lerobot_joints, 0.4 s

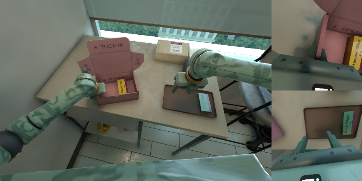R joints 67 56 -79 119 92 -100 100, 419 -241 120, 18 -1 -98, -10 -99 -1, 66. L joints 35 29 -52 100 49 -96 86, 503 176 28, 46 4 -89, 10 -99 1, 9. Torso joints 415. Base. Camera 114 -5 581, 57 -4 -82, -7 -100 0
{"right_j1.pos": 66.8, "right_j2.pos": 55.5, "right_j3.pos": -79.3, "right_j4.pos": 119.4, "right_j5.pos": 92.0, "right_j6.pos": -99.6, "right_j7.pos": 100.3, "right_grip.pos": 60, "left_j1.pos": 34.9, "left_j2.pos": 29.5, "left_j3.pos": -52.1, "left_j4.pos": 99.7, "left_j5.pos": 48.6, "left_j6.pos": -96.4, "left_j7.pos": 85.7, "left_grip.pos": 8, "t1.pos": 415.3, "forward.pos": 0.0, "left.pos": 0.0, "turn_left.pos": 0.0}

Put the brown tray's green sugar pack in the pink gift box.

{"right_j1.pos": 61.0, "right_j2.pos": 75.7, "right_j3.pos": -76.3, "right_j4.pos": 122.9, "right_j5.pos": 89.8, "right_j6.pos": -88.0, "right_j7.pos": 87.1, "right_grip.pos": 60, "left_j1.pos": 34.8, "left_j2.pos": 29.6, "left_j3.pos": -52.0, "left_j4.pos": 99.9, "left_j5.pos": 48.7, "left_j6.pos": -96.2, "left_j7.pos": 85.8, "left_grip.pos": 5, "t1.pos": 415.4, "forward.pos": 0.0, "left.pos": -0.1, "turn_left.pos": 0.0}
